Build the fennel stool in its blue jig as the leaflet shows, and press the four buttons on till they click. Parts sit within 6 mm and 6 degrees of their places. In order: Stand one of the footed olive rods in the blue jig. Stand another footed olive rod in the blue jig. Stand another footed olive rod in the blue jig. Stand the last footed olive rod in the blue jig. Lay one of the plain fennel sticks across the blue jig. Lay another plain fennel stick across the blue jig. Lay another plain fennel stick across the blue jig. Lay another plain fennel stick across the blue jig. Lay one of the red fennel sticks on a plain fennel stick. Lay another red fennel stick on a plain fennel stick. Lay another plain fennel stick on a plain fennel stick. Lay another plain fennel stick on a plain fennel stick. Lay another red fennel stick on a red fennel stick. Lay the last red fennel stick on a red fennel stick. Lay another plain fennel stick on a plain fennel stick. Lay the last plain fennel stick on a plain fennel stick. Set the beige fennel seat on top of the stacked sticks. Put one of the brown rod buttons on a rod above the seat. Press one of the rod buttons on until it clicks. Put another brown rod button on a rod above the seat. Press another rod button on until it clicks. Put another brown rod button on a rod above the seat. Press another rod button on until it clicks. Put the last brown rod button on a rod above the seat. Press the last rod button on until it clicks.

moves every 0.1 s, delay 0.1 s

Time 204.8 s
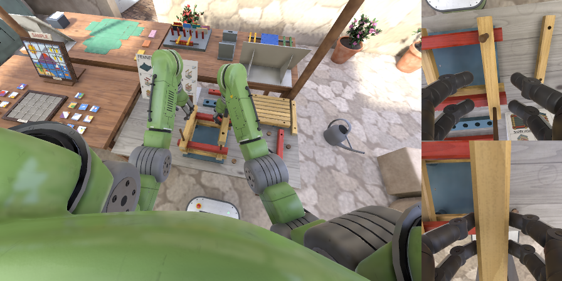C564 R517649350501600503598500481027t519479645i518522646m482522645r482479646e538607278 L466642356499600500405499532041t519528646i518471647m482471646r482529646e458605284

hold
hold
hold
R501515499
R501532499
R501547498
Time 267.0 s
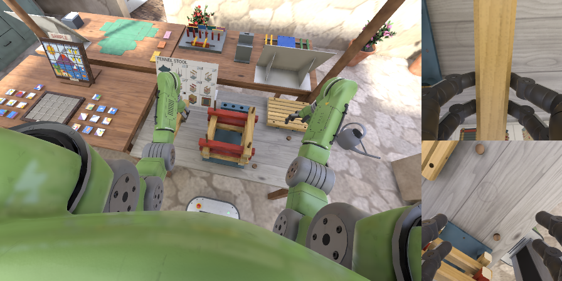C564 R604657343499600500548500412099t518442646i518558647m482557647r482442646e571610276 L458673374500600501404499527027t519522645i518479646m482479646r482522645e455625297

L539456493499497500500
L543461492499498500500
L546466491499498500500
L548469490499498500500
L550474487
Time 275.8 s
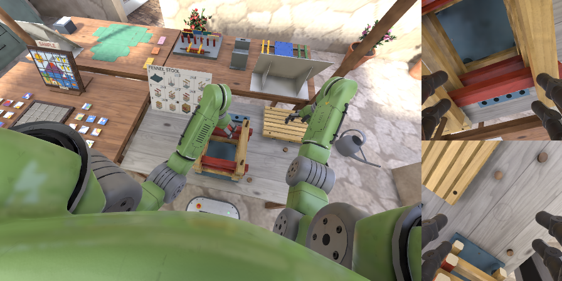C564 R604657344499600500548500412099t518442646i518558647m482557647r482442646e571610277 L511652343511598516418500557100t519558646i518442647m482442647r482558646e465622274

B556486500
B556486500
B554487500
B552487500
L498499498500500500500 B548488500
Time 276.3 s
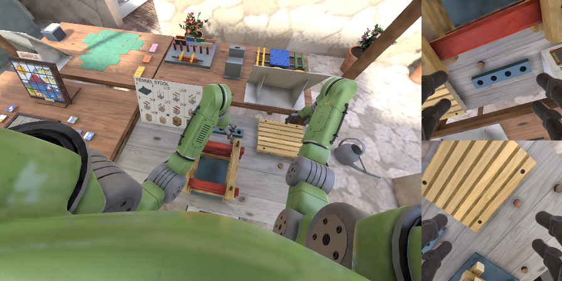C564 R604657344499600500548500412099t518442646i518558647m482557647r482442646e571610278 L511652343511598516418500557100t519558646i518442647m482442647r482558646e466622276

B542489500
B537490500
B531492500
B523494499
B515496499
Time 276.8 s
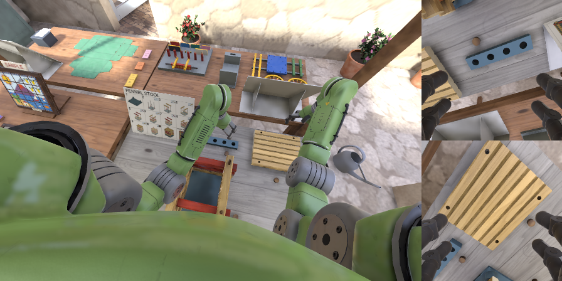C564 R604657343499600500548500412099t518442646i518558647m482557647r482442646e570610275 L511652342510598516418499557100t519558646i518442647m482442647r482558646e464622273

B508498500
hold
hold
hold
hold
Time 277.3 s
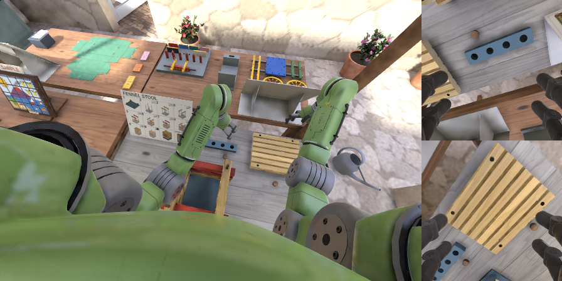C564 R604657343499600500548501412099t518442646i518558647m482557647r482442646e570610275 L511652342510598516418500557100t519558646i518442647m482442647r482558646e465622273

hold
hold
hold
hold
hold
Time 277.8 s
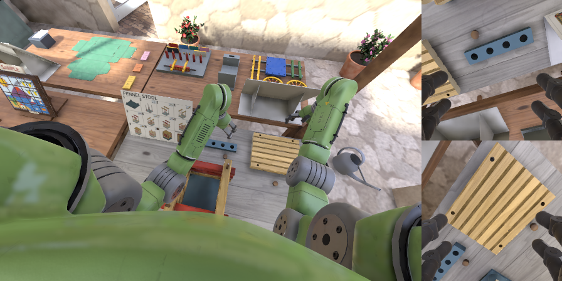C564 R604657343499600500548500412099t518442646i518558647m482557647r482442646e570610276 L511652343510598516418500557100t519558646i518442647m482442647r482558646e465622274

R499500498 L499500498
R499505499e501506501 L499506499e501506501
R499514500e501514502 L499514500e501514501
R499522500e500521501 L499522500e500521501
R499526500e500524501 L499526500e500524500
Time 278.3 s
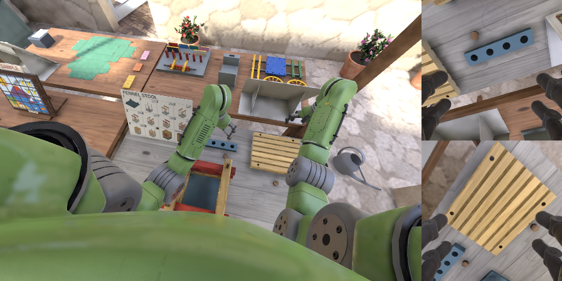C564 R604658344499600500548501412099t518442646i518558647m482557647r482442646e570611276 L511653343511598516418500557100t519558646i518442647m482442647r482558646e465622274

R499525499e500525500 L499526499e500525500
R499524498e500524501 L499524498e500525501
R500520498e501522501 L499520498e501522502
R500513499e501517502 L499513499e501517502
hold
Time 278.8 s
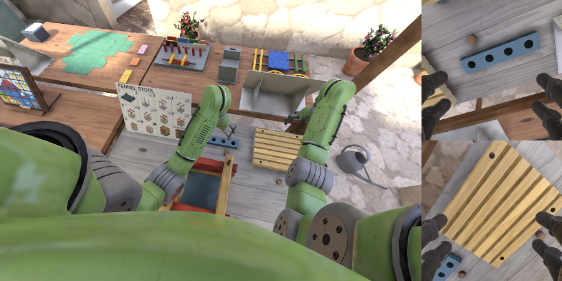C564 R604659343499600500548500412099t518442646i518558647m482557647r482442646e570611276 L511653343510598516418500557100t519558646i518442647m482442647r482558646e465622274

hold
hold
hold
R511506494499505501500 L513502502500506500500
R524513489499510502500 L528505504500513500500
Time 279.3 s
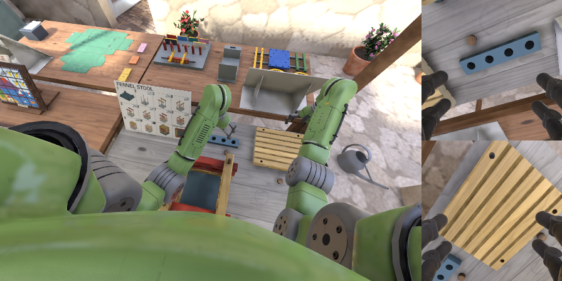C564 R604658344499600500548501412099t518442646i518558647m482557647r482442646e570611276 L511652343511598516418500557100t519558646i518442647m482442647r482558646e465622274

R537519485499517504500 L538506505500520500500
R543522482498522506500 L542507504500525500500
R545522479498525507500 L542508503500527499500
R544520477499526506500 L539510502500527499500
R541522477500526506500 L534513500500527499500
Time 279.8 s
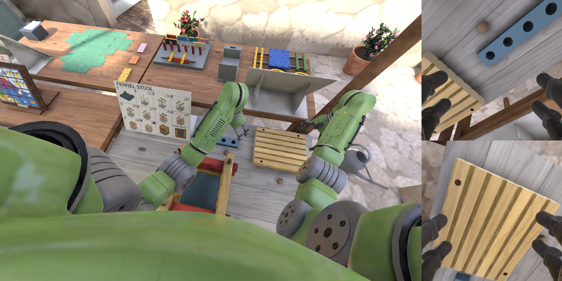C564 R623668336490599498517500402099t518442646i518558647m482557647r482442646e581612276 L529656345515598511443500582100t519558646i518442647m482442647r482558646e474620282

R537525478501524505500 L531516499501528499500
R528524483501518504500 L529521499501528499500
R517520489501511502500 L529525498500527499500
R507511495500505500500 L526532498500527499500
L521536499500526499500
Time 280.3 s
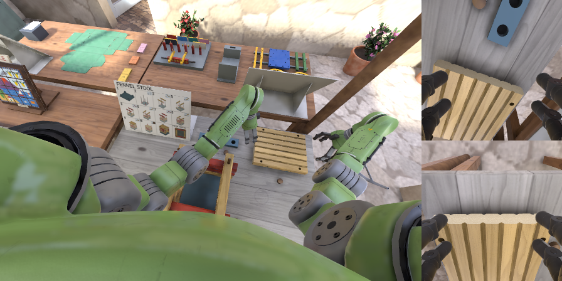C564 R640680327480598504481500402099t518442646i518558647m482557647r482442646e593614274 L547666345518598502489500599100t519558646i518442647m482442647r482558646e483618289

L513533499500520499500
R498498499 L506526499501513498500
L501515498501507498500
hold
L498500499
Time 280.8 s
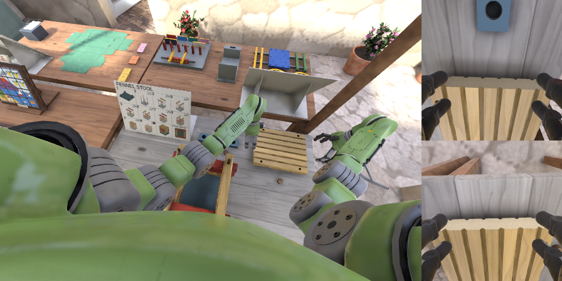C564 R640681326481598504479500402099t518442646i518558647m482557647r482442646e593614273 L553681345518598496520500598100t519558646i518442647m482442646r482558646e488619292

hold
hold
hold
hold
R498499499 L499500500
hold
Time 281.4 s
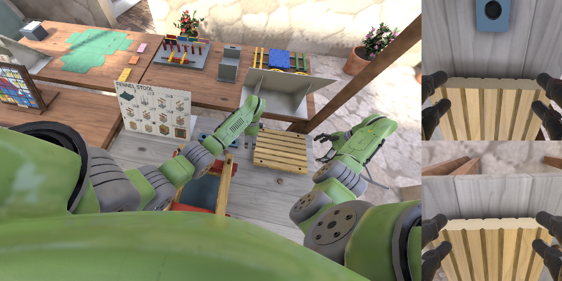C564 R640681326481598504480500402099t518442646i518558647m482557647r482442646e593614274 L553681345519598496520500598100t519558646i518442647m482442646r482558646e487619292

hold
hold
R498508500 L499509498
R498519500 L499520497
R498530500501500500500 L500530497
R498534501 L500534499501500500500
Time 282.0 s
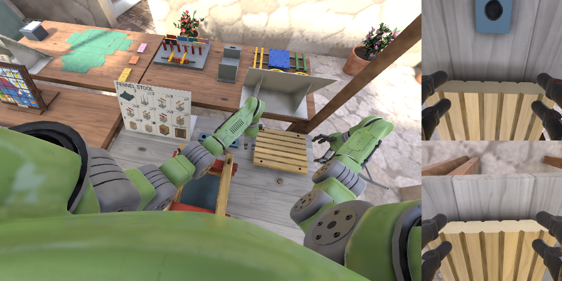C564 R640685327481598503480500402099t518442646i518558647m482557647r482442646e593615274 L553685345519598496520500598100t519558646i518442647m482442646r482558646e488620292

R498532500 L500531499
R498524500 L499524499
R496512499 L501512498
R493503500 L504504498
R492498500 L506499498
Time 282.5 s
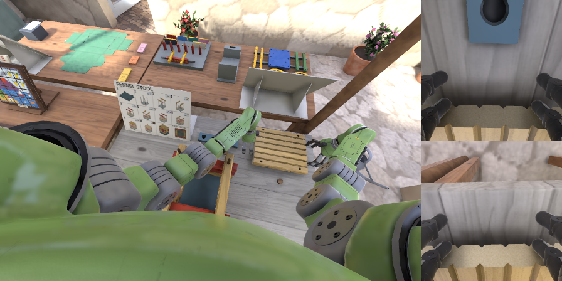C564 R639699327481598504480500402099t518442646i518558647m482557647r482442646e594617275 L554699344518598496520500598100t519558646i518442647m482442646r482558646e489622293

R492499500 L505499497
R493499501 L505499498
R492499501 L505499498
hold
L505498498
